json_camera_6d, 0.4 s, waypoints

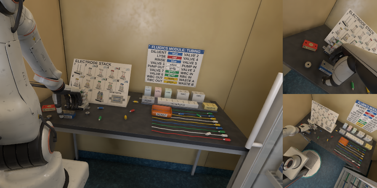R -424 93 851, -9 90 44, 1 -44 90, 75, tips 21 18 177, 30 115 178, 6 115 178, -17 117 173, -39 118 155. Base. Camera 500, 9 -92 -39
{"arm": {"position": [-0.424, 0.093, 0.851], "rotation": [-0.996, -0.083, -0.032, 0.008, -0.438, 0.899], "gripper": 0.075, "thumb": [0.021, 0.018, 0.177], "index": [0.030, 0.115, 0.178], "middle": [0.006, 0.115, 0.178], "ring": [-0.017, 0.117, 0.173], "little": [-0.039, 0.118, 0.155]}, "base": [0.000, 0.000, 0.000]}

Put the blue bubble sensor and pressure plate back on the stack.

{"arm": {"position": [-0.427, 0.110, 0.858], "rotation": [-0.995, -0.086, -0.041, 0.001, -0.435, 0.900], "gripper": 0.076, "thumb": [0.022, 0.018, 0.177], "index": [0.030, 0.115, 0.178], "middle": [0.006, 0.115, 0.178], "ring": [-0.017, 0.116, 0.173], "little": [-0.039, 0.118, 0.155]}, "base": [0.000, 0.000, 0.000]}
